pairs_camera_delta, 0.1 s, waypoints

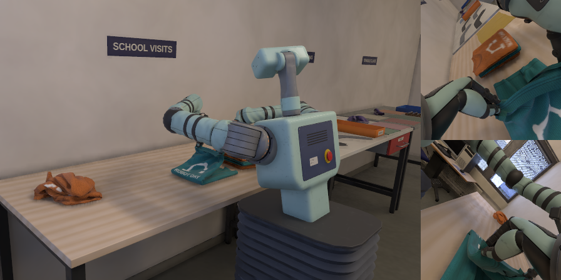R 50 50 1545, -27 96 5, -73 -17 -66, 0, tips 11 29 105, 15 40 105, 4 42 106. L -50 22 1638, -15 99 4, -45 -4 -89, 0, tips 13 -32 105, 22 -40 105, 4 -41 105. Base. Camera 1336, 5 -97 -24

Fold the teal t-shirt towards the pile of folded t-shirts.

R: position x=+7 y=+8 z=+10 rotation rx=+0.7 ry=+0.0 rz=-1.0 thumb thumb_x=+4 thumb_y=+19 thumb_z=-7 index index_x=+1 index_y=-10 index_z=-4 middle middle_x=+0 middle_y=-6 middle_z=-3 | L: position x=+8 y=+7 z=+10 rotation rx=+0.8 ry=+1.0 rz=-0.1 thumb thumb_x=+1 thumb_y=-20 thumb_z=-8 index index_x=-6 index_y=+11 index_z=-5 middle middle_x=+0 middle_y=+6 middle_z=-3 | base forward=+1 left=+0 turn_left=+0.0
